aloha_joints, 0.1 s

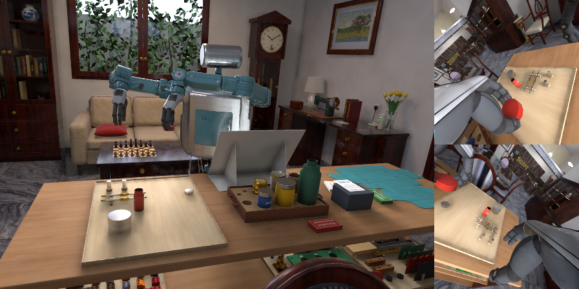R joints 131 81 -107 118 85 -68 28, 468 -360 1093, 0 0 -100, 98 18 0, 67, tips 16 6 124, 24 87 125, 7 88 126. L joints 112 -10 -87 81 67 -92 89, 478 -133 1092, 0 0 -100, -100 1 0, 40, tips 15 -19 124, 24 -74 125, 7 -74 125. Torso joints 296. Base. Camera 1709 270 1391, -95 -15 -28, -17 98 6
[1.952, -0.168, -1.522, 1.410, 1.162, -1.610, 1.551, 0.42, 0.015, -0.019, 0.124, 0.024, -0.074, 0.125, 0.007, -0.074, 0.125, 2.280, 1.415, -1.869, 2.053, 1.481, -1.195, 0.496, 0.69, 0.016, 0.006, 0.124, 0.024, 0.087, 0.125, 0.007, 0.088, 0.126, 0.296, 0.000, 0.000, 0.000]

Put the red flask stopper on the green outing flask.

[2.055, -0.045, -1.548, 1.508, 1.274, -1.690, 1.685, 0.26, 0.017, -0.045, 0.118, 0.023, -0.060, 0.123, 0.006, -0.061, 0.122, 2.284, 1.416, -1.866, 2.054, 1.483, -1.200, 0.497, 0.70, 0.016, 0.005, 0.124, 0.024, 0.087, 0.125, 0.007, 0.088, 0.126, 0.295, 0.000, 0.000, 0.000]
